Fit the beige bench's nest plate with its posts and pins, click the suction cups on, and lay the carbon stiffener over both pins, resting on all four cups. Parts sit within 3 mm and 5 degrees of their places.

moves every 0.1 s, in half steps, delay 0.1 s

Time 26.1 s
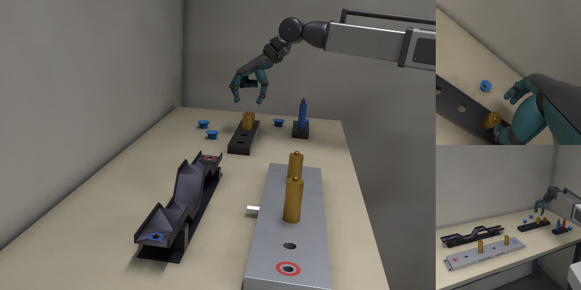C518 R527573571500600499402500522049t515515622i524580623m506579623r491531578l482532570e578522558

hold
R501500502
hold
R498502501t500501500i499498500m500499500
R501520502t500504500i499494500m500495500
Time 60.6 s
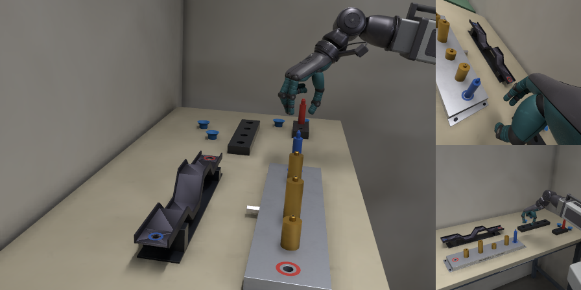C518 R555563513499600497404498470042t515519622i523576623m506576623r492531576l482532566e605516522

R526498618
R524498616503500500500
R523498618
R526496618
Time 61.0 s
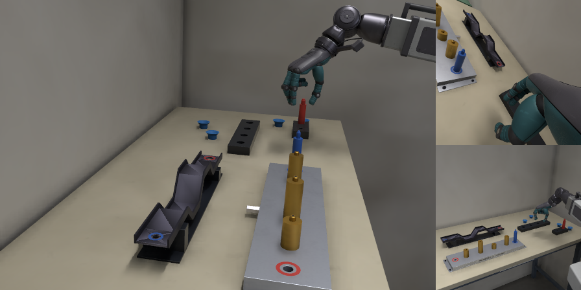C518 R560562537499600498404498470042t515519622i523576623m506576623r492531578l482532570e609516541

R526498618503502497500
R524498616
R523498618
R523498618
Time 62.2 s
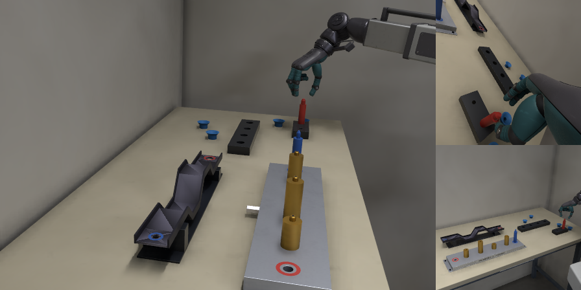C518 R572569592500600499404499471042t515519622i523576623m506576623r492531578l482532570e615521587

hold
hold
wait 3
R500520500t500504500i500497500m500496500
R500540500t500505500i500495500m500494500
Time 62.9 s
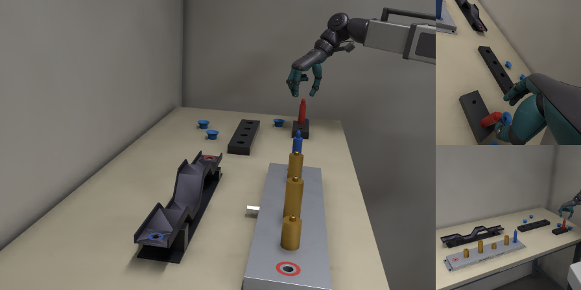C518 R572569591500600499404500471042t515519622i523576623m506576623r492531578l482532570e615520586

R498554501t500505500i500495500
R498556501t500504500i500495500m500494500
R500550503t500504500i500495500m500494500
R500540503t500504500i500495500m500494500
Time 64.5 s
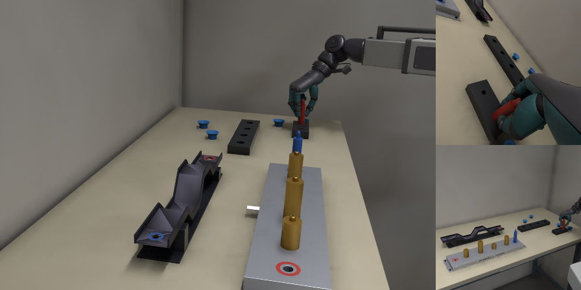C518 R572585591500600499404500471013t515532622i523561623m506558623r492530575l483531567e615534586

R499444498t500514495i499493498m500491496r500499496l501499496
R498416488r500499496l501499496
R496402475500498500500t500516494r500499496l500499496
R490406452500496500500t501518493i498492498m499489495r500499496
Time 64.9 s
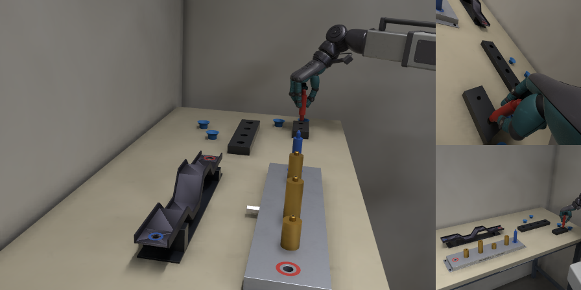C518 R572577591500600499404500471013t516531622i524561622m507558624r492529572l484530562e615526585

R485418430500496500500t501520493i498491498r500499496
R481434413500496500500t501520492m499488494r500500496l500501499
R479450404500494500500i499490497l500501499
R478464397497494500500r500500497l500501499
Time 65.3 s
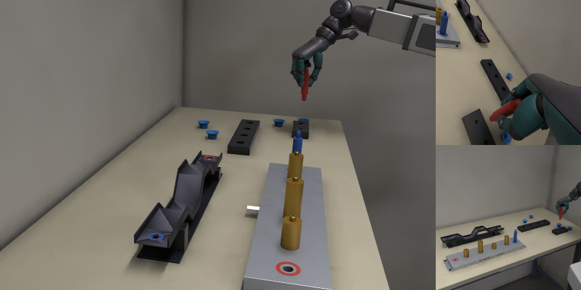C518 R569557577500600500405500468012t515532622i523560622m506558623r492528567l483530558e613511574

R478474392497494500500
R476482391498494501500
R476488391498492501500r500501498
R478494389498492501500
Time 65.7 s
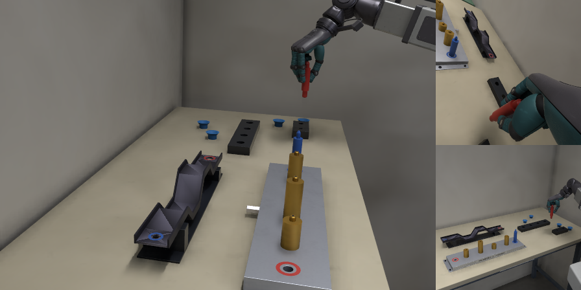C518 R564551554500600500407500464012t515532622i524560622m507557623r492528565l483531557e610506556

R478496389500494500500
R478498389498494501500
R476498391497494500500
R476500391497494500500
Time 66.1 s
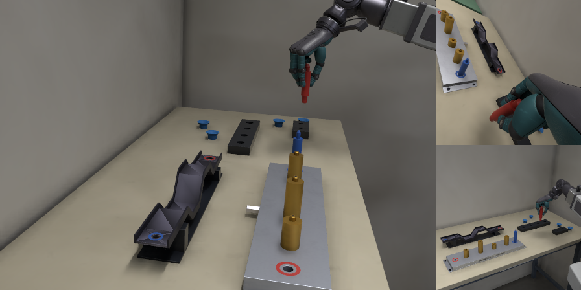C518 R559550531500600501408500460012t515532622i524560622m507557623r492529564l483531557e606506537

R476500391498494501500
R478500392498492501500
R478498392498492501500
R476500391497494500500
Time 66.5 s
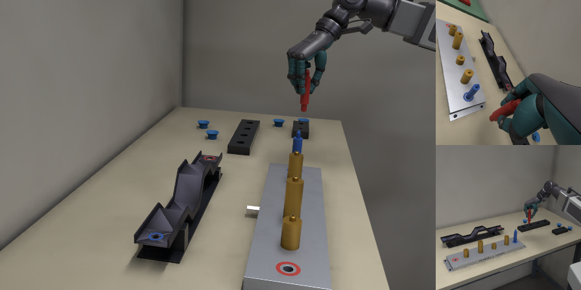C518 R555550507500600501410500456012t515532622i524560622m507557623r492529564l483531557e602506519

R478500389497494500500
R476498391498494501500
R476498391498494501500
R476498391498494501500
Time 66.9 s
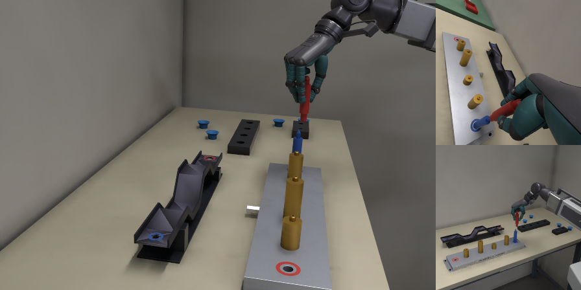C518 R550550484500600501412501452012t515532622i524560622m507557623r492529564l483531557e597505501

R476498391498492501500
R476498391498492501500
R476500391497494500500
R478500392497494500500
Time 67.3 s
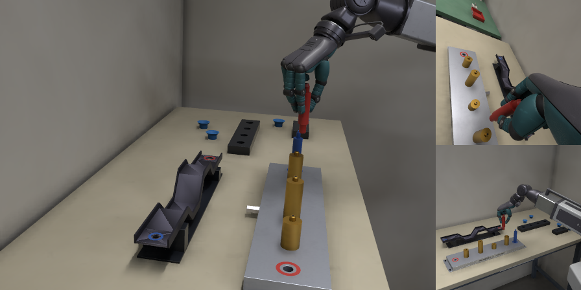C518 R545550460500600501415500447012t515532622i524560622m507557623r492529564l483531557e591505483

R478500392498494501500
R476500391498494501500
R476502391498494501500
R475506392500494500500
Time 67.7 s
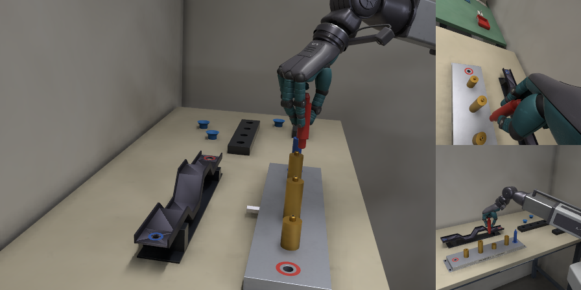C518 R540551437500600501417500444012t515532622i524560622m507557623r492529564l483531557e585505463

R476510394500492500500
R476518394497492500500
R477526395497494500500
R478538399498496501500
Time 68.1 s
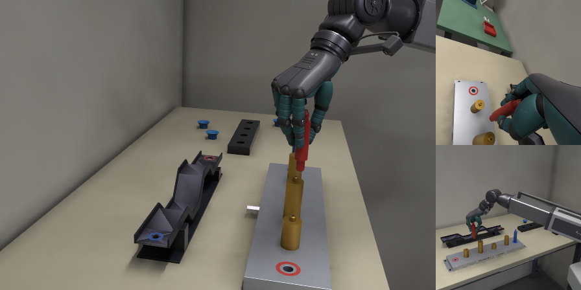C518 R536553414500600501420501440012t515532622i524560622m507557623r492529564l483531557e578506444

R479550407498494501500
R481570423
R484580439498496501500
R490578465
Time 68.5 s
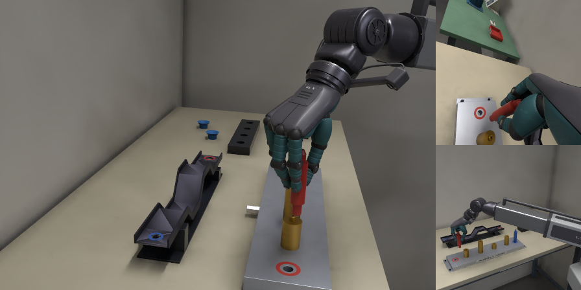C518 R532564393501600501422501437012t515532622i524560622m507557623r492529564l483531557e572515427

R496566485
R499538498
R500512503
hold
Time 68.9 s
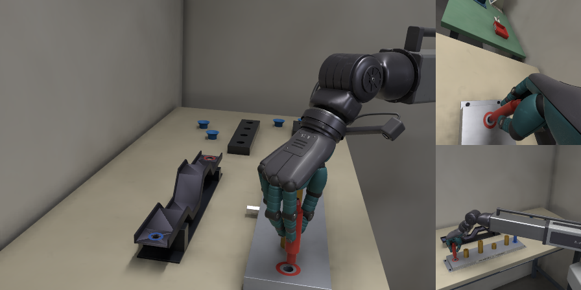C518 R530577388500600501423500436012t515532622i524560622m507557623r492529564l483531557e571527422

hold
hold
hold
R498498504
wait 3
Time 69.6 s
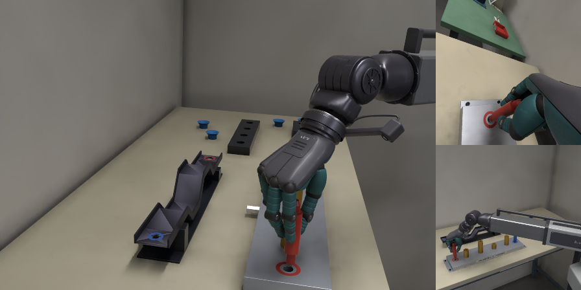C518 R530577388500600501423500436012t515532622i524560622m507557623r492529564l483531557e571527422

R498498504498500501500
R498502507495500504500
R499506506
R501508504
R498508501498500501500
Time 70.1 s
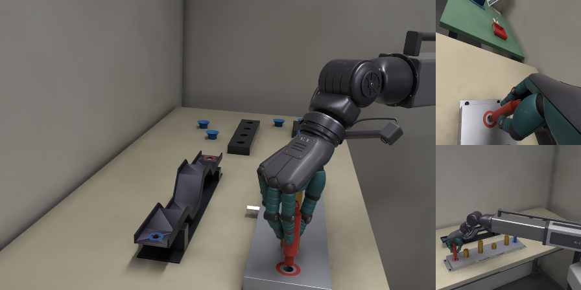C518 R530579389498600499423498436012t515532622i524560622m507557623r492529564l483531557e572528423

R498508501
R500508503
R500510503
R500510503
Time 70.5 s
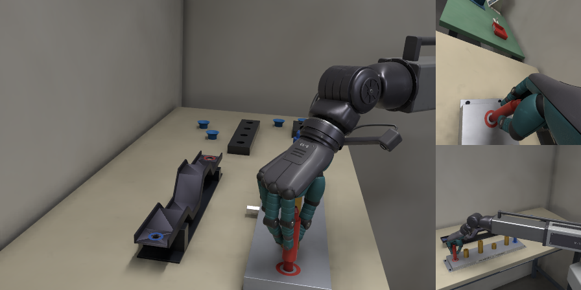C518 R530581389498600498423497436012t515532622i524560622m507557623r492529564l483531557e572530424

R500510503
R500510503
R500510503
R500508503
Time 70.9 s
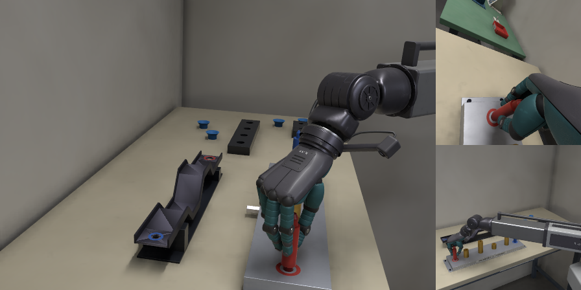C518 R530583389498600498423497436012t515532622i524560622m507557623r492529564l483531557e572532424

R500508503
R500506503
Rt501519493i497490497r499500498
hold
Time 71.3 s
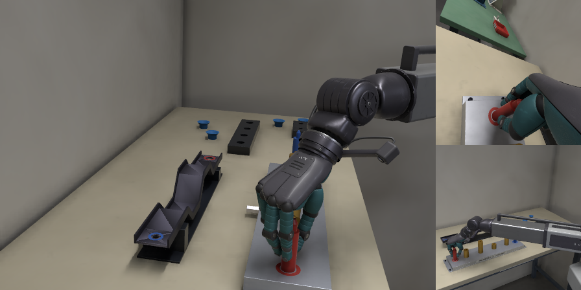C518 R530585389498600498423497436012t515532622i524560622m507557623r492529564l483531557e572534424

hold
R500502503t500510497i500495499m499494498r500500499
Rt500501500i501500500m500501500r501500500
R500502503t500499500i501500500
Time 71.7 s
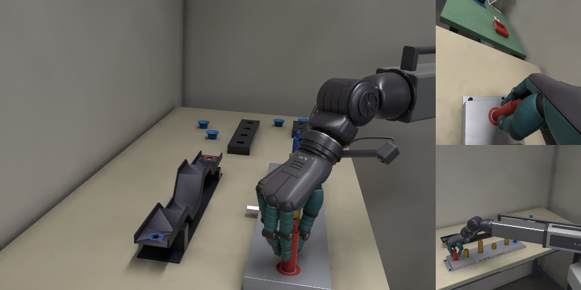C518 R530585389498600498423497436013t515531622i523561622m506558624r492529564l483531557e572534424

Ri500501500
Rt500499500m500501500
R501496502i500501500r499500500
R501480502t500495500i500505500m500505500r499500501l500500501
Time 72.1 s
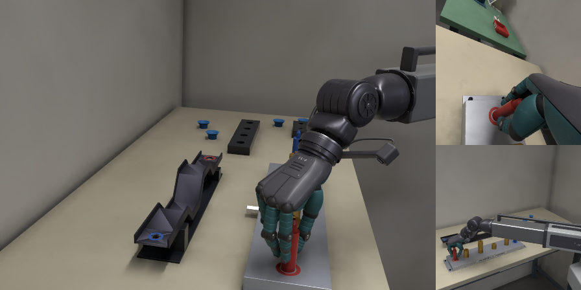C518 R530585389498600498423497436017t515529622i524562623m507560624r493529565l483531557e572535424

R500458503t500493499i500510500m500512499r499500503l500500502
R500436503t500491499i500513500m500514499r499502509l500500509
R500426503t500493500i500511500m500512499l500500506
R498432501r500501505l500501509
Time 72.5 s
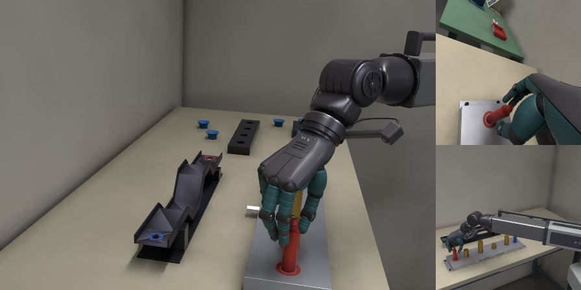C518 R530576389498600498423497436036t515522622i524574623m507572623r492529571l483531562e572528424

R500450503i500502500r500501503
R500472503i500499500r500501503l500501505
Rr500501503
Rl500501502
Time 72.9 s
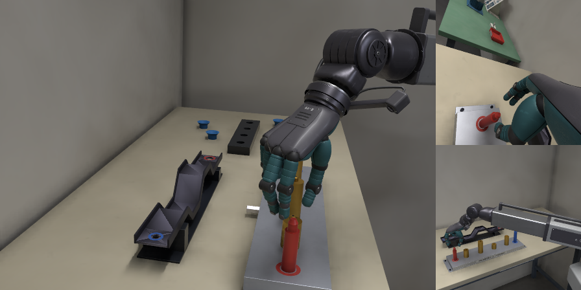C518 R530567389498600498423497436043t515519622i524577623m507576623r492531576l482531568e572519424

Rl500501502
hold
Rt500497500i499504500m499496499
Rt500489502i497513500m498483493
Rt500479501i496522498m498473485
Rt500477500i495522496m500467469
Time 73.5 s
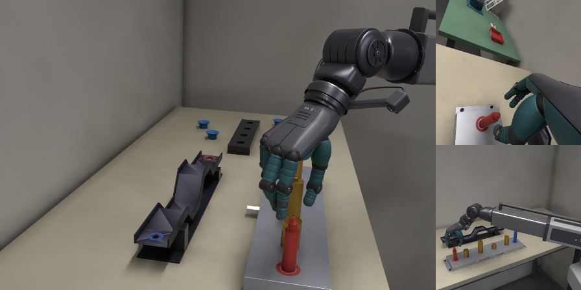C518 R530567389498600498423497436048t515512623i522585623m505566619r492531578l482532570e572519424

Rt500482498i494515496m502476472
Rm501490483
Rm501496492
hold
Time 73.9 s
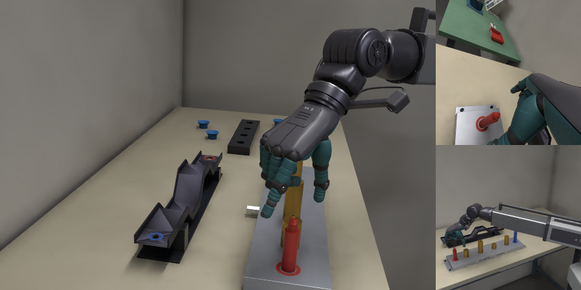C518 R530567389498600498423497436064t515491622i516603619m506538590r492531578l482532570e572519424

R499496506t500502500i500499500
R495482519t500506500i500495501
R492472538t500509500i500492502
R488476568499502498500t500510500i500491503
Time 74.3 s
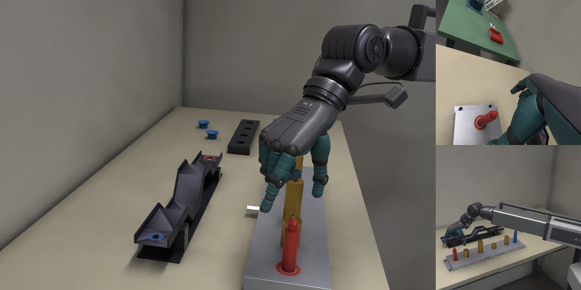C518 R529565391497600498423497436059t515495622i516600619m507536587r492531578l482532570e572518425

R484488595499504498500t500511500
R481496610502506499500
R481498613502506499500t500504500i500495501
R481500613t500502500
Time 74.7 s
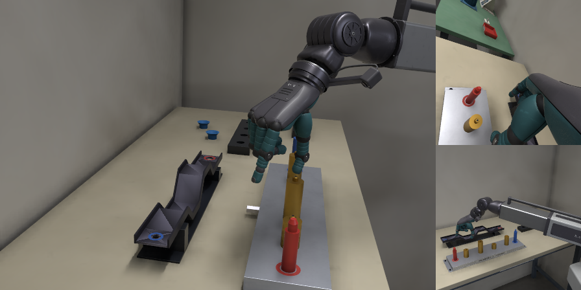C518 R526563410498600498421497439043t515506622i516593622m507536587r492531578l482532570e570515439

R481502613500504500500i500495501
R481502613502506499500t500501500i500496501
R481502613502506499500t499502500i499497500
R479502614502506499500t500502500i500495500m500500499
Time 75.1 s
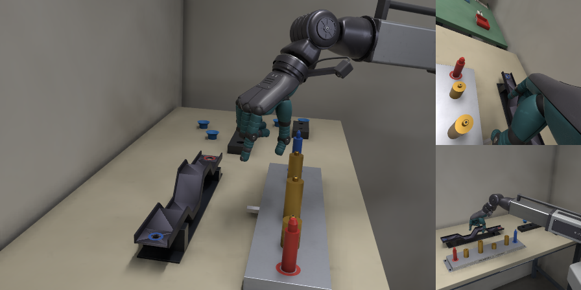C518 R523563433499600498419498441039t515508622i516587623m507536587r492531578l482532570e568516459

R481504613t500498500i499500500
R481504613500504500500t500501500i500501500
R481502613500506500500
R481502613502506499500t500501500m500500501
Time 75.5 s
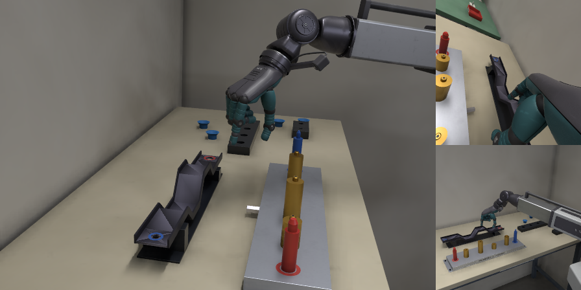C518 R519564456499600498417498444038t515508622i515586623m507536586r492531578l482532570e565516478

R479504612502504499500
R479504612503504500500
R481502613503506500500
R481502613502506499500
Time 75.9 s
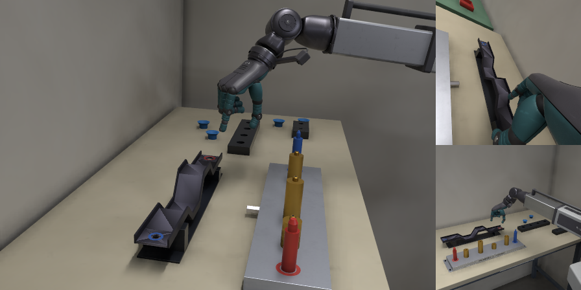C518 R514565479499600499415499447038t515509622i515586623m507536587r492531578l482532570e562517496

R481502613500506500500
R482502612500504500500
R482502612502504499500
R481502613502506499500
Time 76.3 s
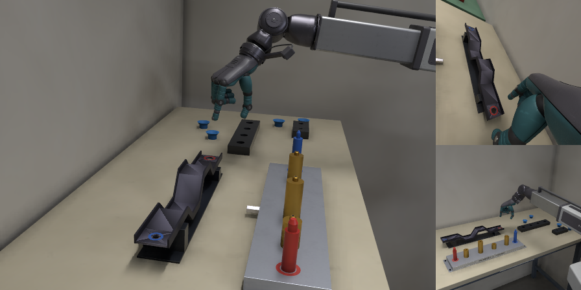C518 R511565502499600499413499450038t515509622i515586623m507536587r492531578l482532570e559517515

R481500613
R481502613500506500500
R481504613500506500500
R482510612503506500500
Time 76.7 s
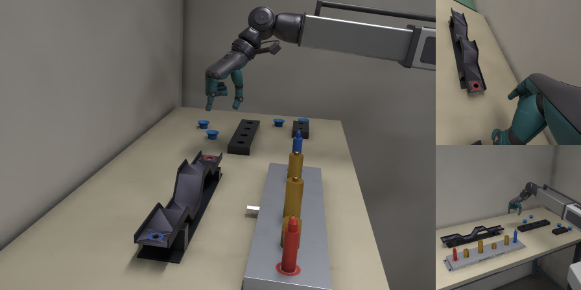C518 R506566525500600498412499453038t515509622i515586623m507536587r492531578l482532570e554517535

R484516611503504500500
R483526606502504499500
R482538602500504500500
R485558589500504500500
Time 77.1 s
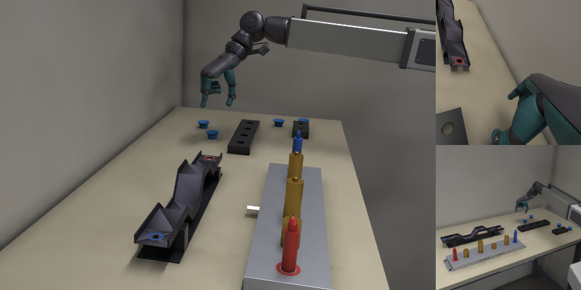C518 R503570548500600499410500456038t515509622i515586623m507536587r492531578l482532570e550520553

R489572576500504500500
R493572549
R496560524503502500500
R499536508
